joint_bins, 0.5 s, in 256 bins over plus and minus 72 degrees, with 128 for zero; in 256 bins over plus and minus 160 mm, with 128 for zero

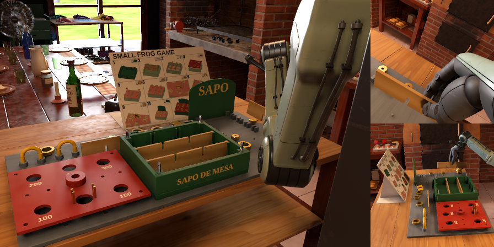R joints 23 16 107 -19 -88 47, 610 -274 131, 22 8 -97, 33 -94 0, 0, tips 20 46 148, 31 66 150, 8 65 150, -13 49 76. Torso joints 789. Base. Camera -282 308 522, 88 -27 -39, -28 -96 3

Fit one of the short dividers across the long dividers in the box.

104 123 146 112 107 143 0 128 128 128 128 128 128 128 127 128 128 129 125 128 128 128 128
